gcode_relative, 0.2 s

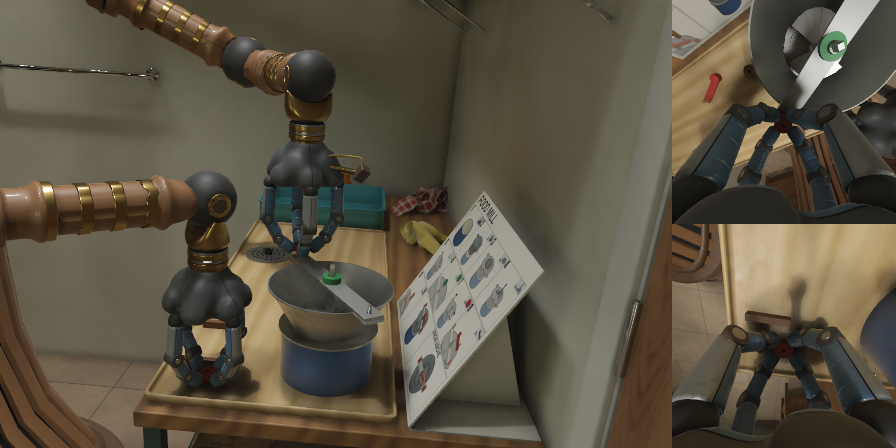R 620 -168 825, -1 0 -100, 89 -46 -1, 24, tips 0 -22 177, 21 -1 177, 0 22 178, -22 0 178. L 717 5 994, 0 0 -100, 43 -90 0, 22, tips 0 19 179, 21 0 179, 0 -22 179, -21 0 178. Base. Camera 958 -901 1337, -19 93 -31, 97 22 6

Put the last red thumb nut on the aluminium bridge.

T1 G91 G1 X0.0 Y0.0 Z0.0 A0.0 B0.0 C0.0 S7.2
T1 M100 (thumb) 0.0 3.6 -1.6
T1 M100 (index) -5.7 0.3 -2.8
T1 M100 (middle) 0.0 -5.5 -3.0
T1 M100 (ring) 5.7 0.0 -3.5
T2 G91 G1 X-0.5 Y-0.3 Z-2.1 A0.0 B0.0 C0.0 S6.9
